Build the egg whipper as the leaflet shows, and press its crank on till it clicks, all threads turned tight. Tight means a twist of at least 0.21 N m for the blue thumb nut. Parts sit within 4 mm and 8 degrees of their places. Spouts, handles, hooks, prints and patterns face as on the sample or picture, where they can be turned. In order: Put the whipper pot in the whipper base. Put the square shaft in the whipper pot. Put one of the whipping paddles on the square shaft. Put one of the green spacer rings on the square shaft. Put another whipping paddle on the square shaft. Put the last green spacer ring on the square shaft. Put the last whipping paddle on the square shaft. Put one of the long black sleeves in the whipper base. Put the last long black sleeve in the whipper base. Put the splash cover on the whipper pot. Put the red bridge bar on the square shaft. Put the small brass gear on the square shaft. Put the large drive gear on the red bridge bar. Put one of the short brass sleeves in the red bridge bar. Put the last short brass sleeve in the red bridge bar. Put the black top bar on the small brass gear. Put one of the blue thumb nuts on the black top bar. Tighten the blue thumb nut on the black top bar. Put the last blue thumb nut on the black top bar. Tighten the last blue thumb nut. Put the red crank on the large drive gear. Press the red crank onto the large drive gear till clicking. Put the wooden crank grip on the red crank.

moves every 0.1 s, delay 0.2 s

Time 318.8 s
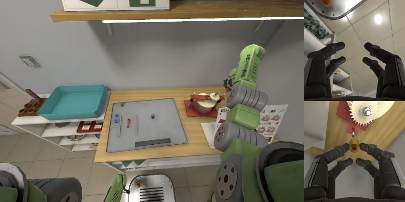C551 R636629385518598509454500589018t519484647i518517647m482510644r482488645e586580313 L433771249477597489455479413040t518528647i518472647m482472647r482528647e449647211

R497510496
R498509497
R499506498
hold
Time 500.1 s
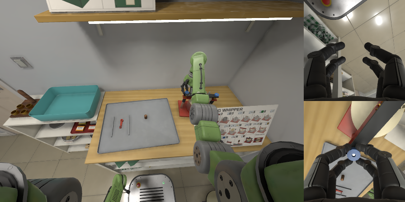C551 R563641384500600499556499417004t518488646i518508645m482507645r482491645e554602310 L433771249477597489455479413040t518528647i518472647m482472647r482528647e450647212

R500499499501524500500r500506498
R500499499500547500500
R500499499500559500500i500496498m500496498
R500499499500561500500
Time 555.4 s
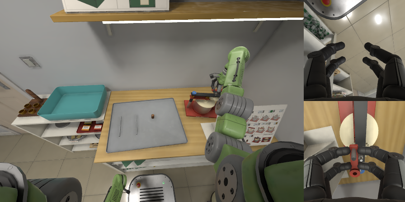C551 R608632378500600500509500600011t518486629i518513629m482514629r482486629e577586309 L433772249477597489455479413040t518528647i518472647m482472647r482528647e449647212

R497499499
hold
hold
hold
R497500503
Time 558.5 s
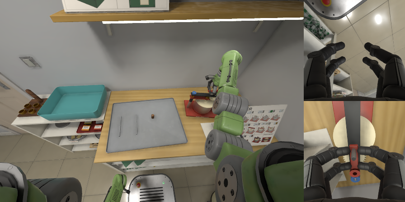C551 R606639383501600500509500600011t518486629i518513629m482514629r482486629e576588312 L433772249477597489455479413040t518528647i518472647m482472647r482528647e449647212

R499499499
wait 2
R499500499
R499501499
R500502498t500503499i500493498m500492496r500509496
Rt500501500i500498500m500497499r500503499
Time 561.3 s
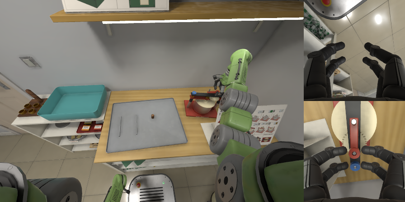C551 R615638382500600500508500600026t518479630i518521630m482521630r482479630e579585313 L433771249477597489455479413040t518528647i518472647m482472647r482528647e449648212

R509495498
R522492496
R523492496
R516495497
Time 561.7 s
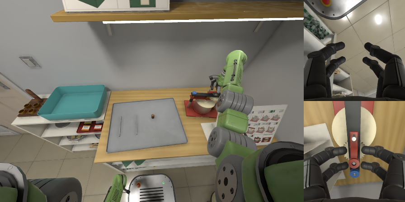C551 R615638382500600500508500600026t518479630i518521630m482521630r482479630e582583313 L434772249477597489455479413040t518528647i518472647m482472647r482528647e450647212

R507496498
hold
hold
Rt500503500i500497500m500498500r500502500
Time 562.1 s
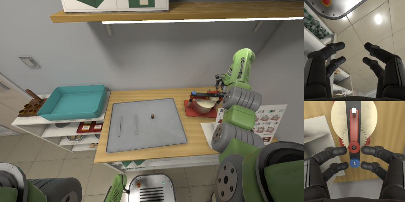C551 R620636382500600500508500600026t518479630i518521630m482521630r482479630e584581314 L433771249477597489455479413040t518528647i518472647m482472647r482528647e449647212

Rt500505500i500495500m500496500r500505500
hold
Rt500503500i500495500m500496500r500505500
Rt500502500i500495500m500496500r500505500
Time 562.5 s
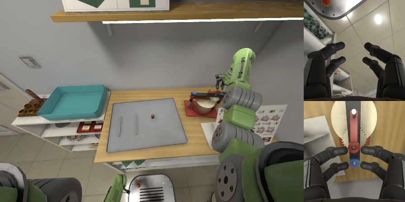C551 R620636382500600500508500600019t518483630i518518630m482518630r482482630e584581314 L433772249477597489455479413040t518528647i518472647m482472647r482528647e449647212

Rt500502500i500495500m500496500r500505500
Rt500503500i500495500m500496500r500505500
Rt500503500i500495500m500496500r500505500
Rt500504500i500495500m500496500r500505500
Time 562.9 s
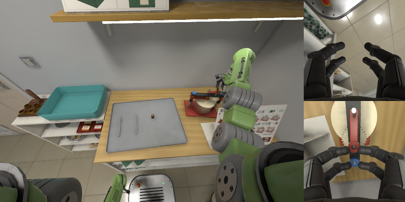C551 R620636382500600500508500600011t518485630i518513630m482514630r482487630e584581314 L433772249477597489455479413040t518528647i518472647m482472647r482528647e449647212

Rt500504500i500495500m500496500r500505500
Rt500504500i500495500m500496500r500505500
Rt500504500m500496500
Rt500504500m500496500
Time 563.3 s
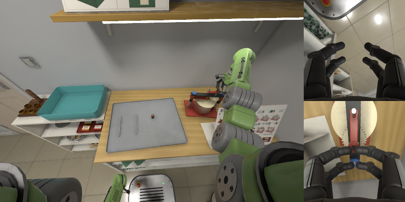C551 R620636382500600500508500600001t518490630i518507631m482510630r482493630e584581314 L433772249477597489455479413040t518528647i518472647m482472647r482528647e449647212

Rt500504500m500496500
Rt500502499i500495498m500496498r500504498
R499501498i500495497r500505497
R499504499t500502498
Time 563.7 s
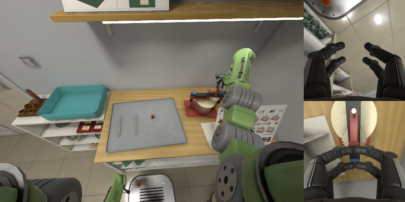C551 R620636382500600500508500600000t518493631i518506631m482507631r482494631e584581314 L433772249477597489455479413040t518528647i518472647m482472647r482528647e449647212

R499505499r500505498e500506501
R499504499t500506496i500490494m500490494r500511494e500506501
R498506498t500516488i500477481m500477482r500524481
R498508499t500523480i500468468m500467468r500532467
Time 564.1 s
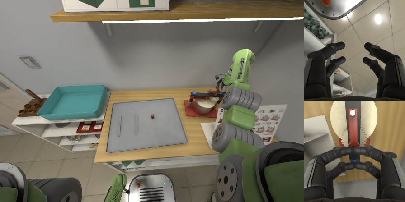C551 R620637382500600500508500600000t518493630i518505630m482507631r482496631e584582314 L433771249477597489455479413040t518528647i518472647m482472647r482528647e449647212

R499509499t500523479i500467466m500466465r500533464
R499511499t500523481i500467468m500467467r500533466
R499513499
R499515499
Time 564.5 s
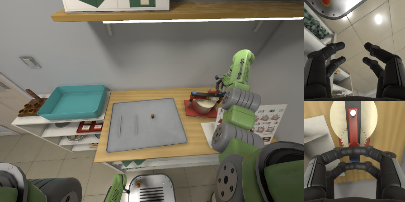C551 R621638383500600501508499600000t518494628i518504628m482506630r482496630e585583315 L434771250477597489455479413040t518528647i518472647m482472647r482528647e450647213

R499514499
R499511499
R499509499
R499507499
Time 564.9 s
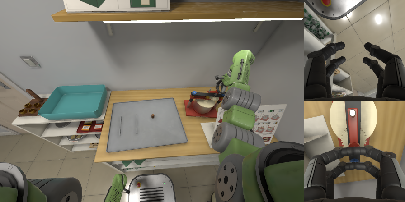C551 R621638383500600501508499600000t518494628i518504628m482506630r482497630e585583315 L434771250477597489455479413040t518528647i518472647m482472647r482528647e450648213

R499505499
R499502499
R499500499
R499498499
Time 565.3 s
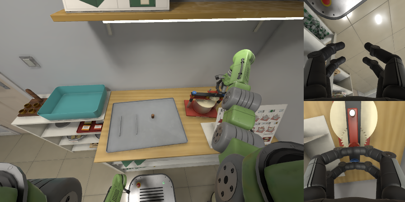C551 R621637382500600500508500600000t518494629i518504629m482506630r482497630e584582314 L433771249477597489455479413040t518528647i518472647m482472647r482528647e450647212

R499497499i500467467
R499496498
R499498498
R498502498
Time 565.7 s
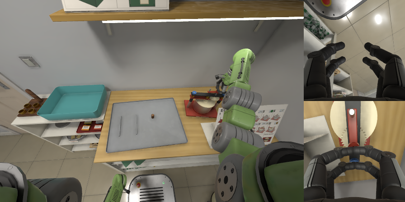C551 R620637382500600500508500600000t518494629i518504630m482506630r482497630e584582314 L433771249477597489455479413040t518528647i518472647m482472647r482528647e449647212

R498504498
R499505499
R499507499
R499509499
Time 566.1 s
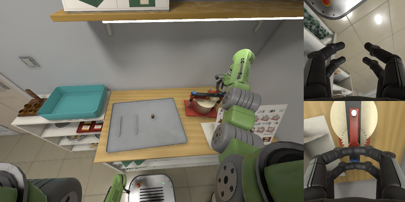C551 R620637382500600500508500600000t518494629i518504629m482506630r482497630e584582314 L433771249477597489455479413040t518528647i518472647m482472647r482528647e449647212

R499511499
R499513499
R499515499
R499517498
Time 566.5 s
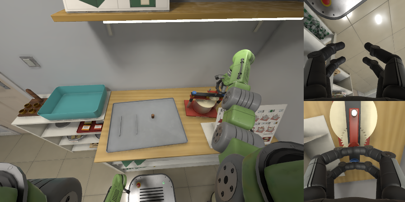C551 R621638383500600501508499600000t518494629i518504629m482506630r482497630e585583315 L434771250477597489455479413040t518528647i518472647m482472647r482528647e450647213

hold
R499517499
hold
hold
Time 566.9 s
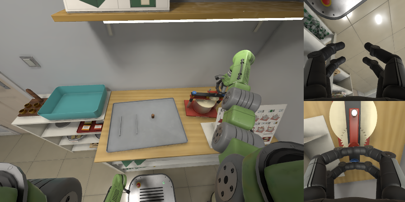C551 R621638383500600502508498600000t518494629i518504629m482506630r482497630e585583315 L434771250477597489455479413040t518528647i518472647m482472647r482528647e450648213

R499510499
R499505499
R499501499
R499500499
R499506499
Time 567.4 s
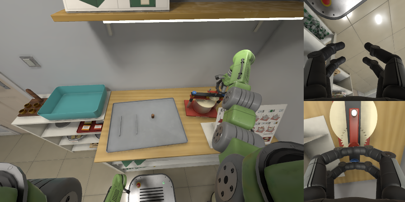C551 R621638382500600500508500600000t518494629i518504629m482506630r482497630e585582314 L433771249477597489455479413040t518528647i518472647m482472647r482528647e450647212

R498512498
R498509498
R498505498
R499500499
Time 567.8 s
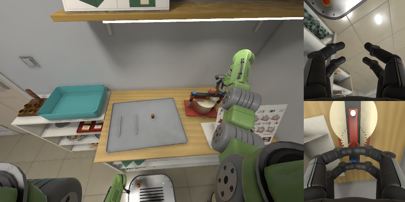C551 R621638383500600501508499600000t518495629i518504629m482506630r482497630e585582315 L434771250477597489455479413040t518528647i518472647m482472647r482528647e450647213

R499495499i500468468m500467468r500532467
R499494499t501514488i500477479m500476479r500523478
Rt501496497i500500495m500498494r500500494
Rt500483502i500519500m500516500r500481500
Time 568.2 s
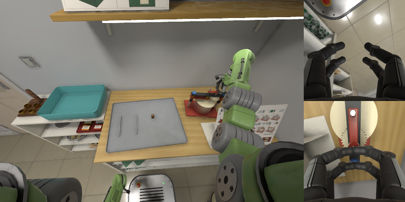C551 R620637382500600500508500600000t518495629i518504630m482506630r482497630e584581313 L433771249477597489455479413040t518528647i518472647m482472647r482528647e449647211

Rt500482502i500521502m500519502r500480502
hold
hold
Rr500496500
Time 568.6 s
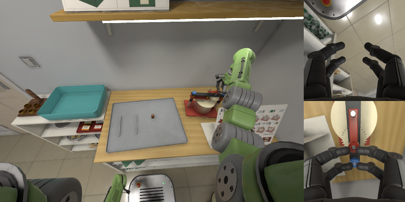C551 R620636382500600500508500600024t518479631i518519630m482519630r482481630e584581314 L433771249477597489455479413040t518528647i518472647m482472647r482528647e449647212

Rm500501500
hold
hold
hold
R498500498
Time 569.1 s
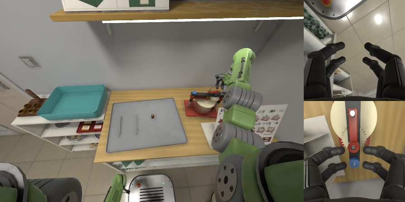C551 R620636382500600500508500600033t518475631i518524631m482525631r482475631e584581314 L433771249477597489455479413040t518528647i518472647m482472647r482528647e449647212

R499503498
R499506499
R499506499
R498504499
R499497498e500502500
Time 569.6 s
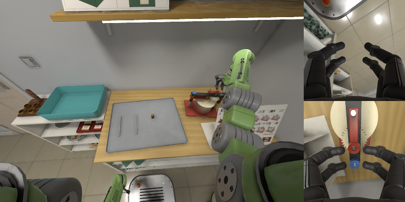C551 R620638382500600500508500600033t518475631i518524631m482525631r482475631e584582314 L433771249477597489455479413040t518528647i518472647m482472647r482528647e449647212

R499491499e501499501
R499494499
R499502498
R499507498
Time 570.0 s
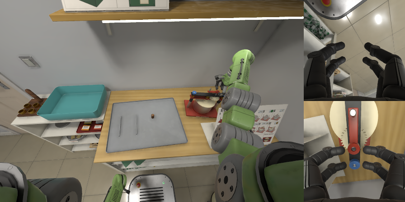C551 R620637382500600500508500600033t518475631i518524631m482525631r482475631e584582314 L433771249477597489455479413040t518528647i518472647m482472647r482528647e449647211

R499507499
R499504499
hold
hold
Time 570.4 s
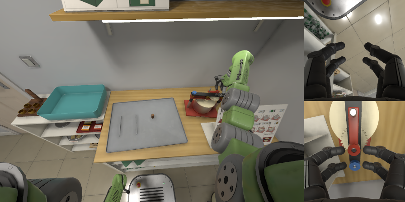C551 R620640382500600500508500600033t518475631i518524631m482525631r482475631e584584314 L433771249477597489455479413040t518528647i518472647m482472647r482528647e449647211

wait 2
Rt500504500i500497500m500497500r500503500
Rt500506500i500495500m500495500r500505500
Ri500495500m500495500
Rt500503500i500495500m500495500r500505500
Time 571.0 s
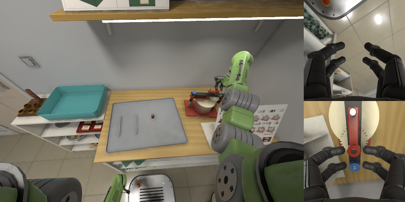C551 R620640382500600500508500600030t518477631i518523631m482523631r482476631e584584314 L433771249477597489455479413040t518528647i518472647m482472647r482528647e449647211

R498497498t500498500i500499500m500499500r500501500
R498496498t500499498i500497498m500497498r500503498
R499496499t500501498i500496497m500496498r500503498
Rt500503499i500494498m500495498r500505498
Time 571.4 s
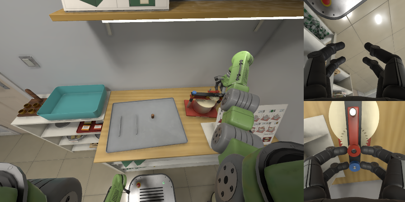C551 R620640381500600500508500600024t518480631i518519631m482519631r482481630e584584313 L433771249477597489455479413040t518528647i518472647m482472647r482528647e449647211

R499499498t500503500
R499500498t500504499m500497499r500503499
Ri500495499r500503500
R499499498i500494498m500498500
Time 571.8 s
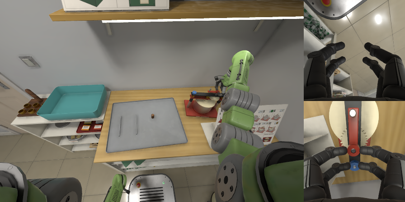C551 R620639381500600500508500600020t518481630i518517630m482514629r482485628e584584313 L433771249477597489455479413040t518528647i518472647m482472647r482528647e449647211

R499498499
R499497499
hold
R499497498
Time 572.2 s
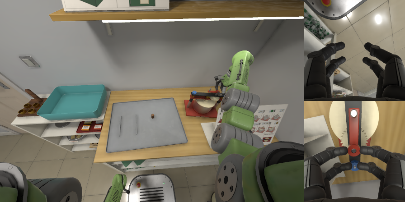C551 R620639382500600500508500600020t518481630i518517630m482512628r482488628e584583314 L433771249477597489455479413040t518528647i518472647m482472647r482528647e449647211

Rt500503499i500495498r500499500
Rm500501500
Rt500502499i500496498
Ri500497499m500502501r500498501
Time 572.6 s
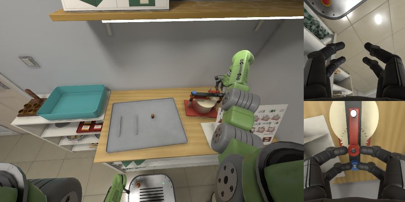C551 R620639381500600500508500600020t518481630i518517630m482513628r482487628e584583313 L433771249477597489455479413040t518528647i518472647m482472647r482528647e449647211

Rm500502501r500498501
R499497498t500502499
hold
Ri500496498
Rt500503499i500495498m500499500r500501500
Rm500498499r500502499
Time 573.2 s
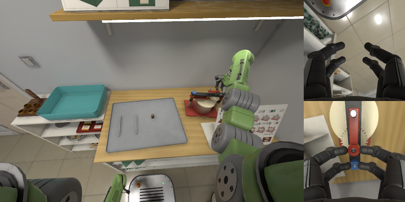C551 R620638381500600500508500600020t518481631i518517631m482514629r482486629e584583313 L433771249477597489455479413040t518528647i518472647m482472647r482528647e449647211

R498499498t500504498i500494497
R498500498
R499501498t500503499i500495498
R499501499t500502499i500496498m500501500r500499500
Rt500501499i500498499
R499500498t500500499i500499500m500500501r500500501
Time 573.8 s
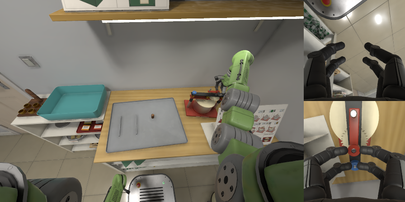C551 R620639381500600500508500600020t518481630i518517631m482513628r482487628e584584313 L433771249477597489455479413040t518528647i518472647m482472647r482528647e449647211

R499500498t500499500i500501500m500501500r500499500
Rt500498500i500501500m500502500r500498500
Rt500497501i500502500m500503500r500497500
Rt500497500i500503500m500503500r500497500
Rt500495500i500507500m500508501r500492501
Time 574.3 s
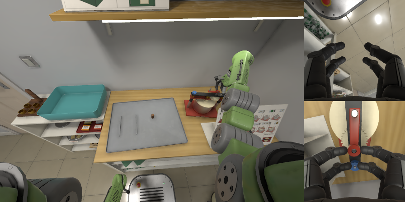C551 R620639381500600500508500600023t518480630i518519631m482514629r482485629e584584313 L433771249477597489455479413040t518528647i518472647m482472647r482528647e449647211

Rt500497500i500505500m500508501
Rr500494501
Rm500504501
Rr500498501
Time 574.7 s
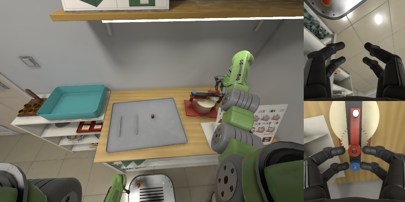C551 R620639381500600500508500600033t518475630i518524631m482522630r482478630e584584313 L433771249477597489455479413040t518528647i518472647m482472647r482528647e449647211

hold
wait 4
R499493499
R499488499
R499491499
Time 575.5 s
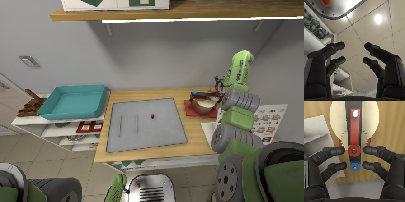C551 R620639381500600500508500600034t518475630i518525631m482524630r482476631e584583313 L433771249477597489455479413040t518528647i518472647m482472647r482528647e449647211

R498499498
R498498498
R499493499
R499493499
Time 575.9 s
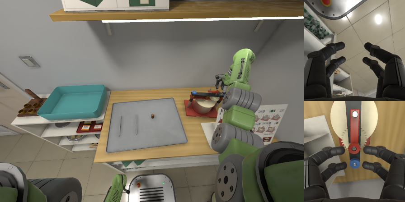C551 R620637381500600500508500600034t518475630i518525631m482524630r482476631e584582314 L433771249477597489455479413040t518528647i518472647m482472647r482528647e449647211

hold
hold
R499498499t500504500i500497500m500497500r500503500
Rt500506500i500495500m500495500r500505500
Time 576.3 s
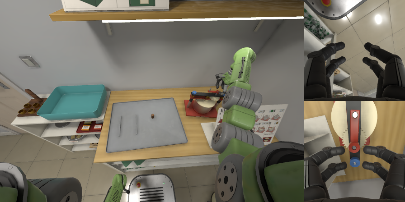C551 R620635381500600500508500600034t518475630i518525631m482524630r482476631e584581314 L433771249477597489455479413040t518528647i518472647m482472647r482528647e449647211

Ri500495500
Rt500503500i500495500m500495500r500505500
Rt500502500i500495500m500495500r500505500
Rt500502500i500495500m500495500r500505500
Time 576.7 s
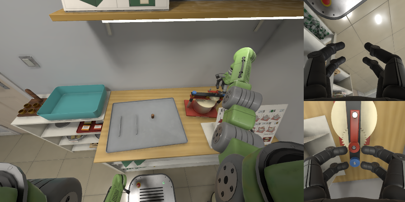C551 R620635381500600500508500600023t518481631i518520631m482519630r482481631e584581314 L433771249477597489455479413040t518528647i518472647m482472647r482528647e449647211

Rt500503500i500495500m500495500r500505500
Rt500503500i500495500m500495500r500505500
Rt500504500i500495500m500495500r500505500
Rt500504500i500495500m500495500r500505500
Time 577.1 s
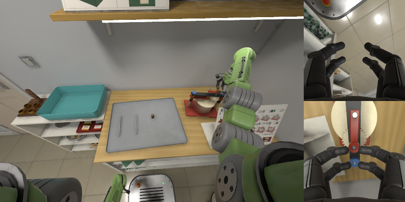C551 R620635381500600500508500600015t518484631i518514631m482514630r482487631e584581314 L433771249477597489455479413040t518528647i518472647m482472647r482528647e449647211

Rt500504500i500495500m500495500r500505500
Rt500504500i500495500m500495500r500505500
Rt500504500i500495500m500495500r500505500
Rt500504500i500495500m500496500
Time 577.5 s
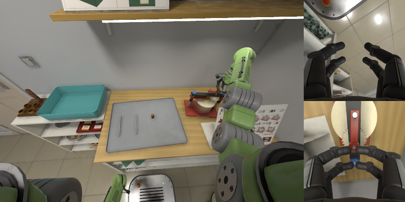C551 R620635381500600500508500600004t518488631i518509631m482508631r482492631e584581314 L433771249477597489455479413040t518528647i518472647m482472647r482528647e449647211

Rt500505500
Rt500505499
R499499498t500503498i500494497m500494497r500506497
R499501498i500495497
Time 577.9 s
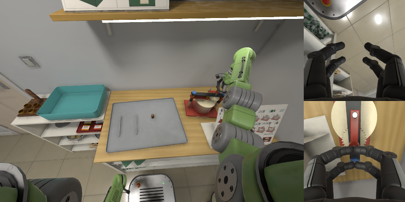C551 R620635381500600500508500600000t518493631i518506632m482506632r482493632e584581314 L433771249477597489455479413040t518528647i518472647m482472647r482528647e449647211

R499503498
R499504499
R499505499
R499505499t500502499m500495497r500505497
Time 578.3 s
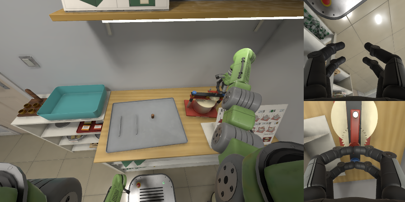C551 R620637381500600500508500600000t518492631i518505631m482506631r482494632e584582314 L433771249477597489455479413040t518528647i518472647m482472647r482528647e449647211

R499506498t500511493i500483488m500482487r500519487
R499508498t500520485i500472475m500470473r500530473
R499510499t500524479i500467466m500465463r500535463
R499512499t500523480m500466464
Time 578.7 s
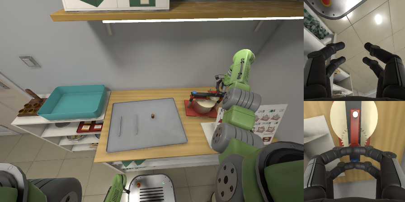C551 R621637382500600501508499600000t518494629i518503629m482505630r482495631e584583314 L434771249477597489455479413040t518528647i518472647m482472647r482528647e450647212

R499514499t500523481i500468468m500466465r500534464
R499515499
hold
R499513499
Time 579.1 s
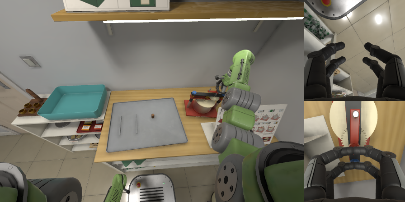C551 R621638383500600502508498600000t519494628i518504628m482505630r482495630e585583315 L434771250477597489455479413040t518528647i518472647m482472647r482528647e450647213

R499511499
R499508499
R499506499
R499504499
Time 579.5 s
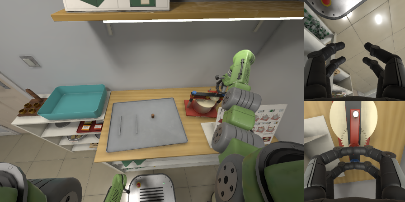C551 R621638382500600501508499600000t519494628i518504629m482505630r482495630e585583314 L434771250477597489455479413040t518528647i518472647m482472647r482528647e450647212

R499501499
R499499499
R499497499
R499495498i500467467
